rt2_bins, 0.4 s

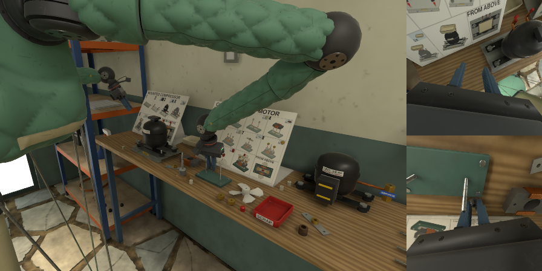R 579 -307 19, 24 2 -97, -7 100 1, 14. L 678 273 205, 30 -38 -88, -78 -62 0, 39. Base. Camera -228 -720 459, 83 47 -31, 49 -87 0

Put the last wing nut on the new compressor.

0 127 128 153 128 128 128 255 128 128 128 128 128 128 165 128 128 128
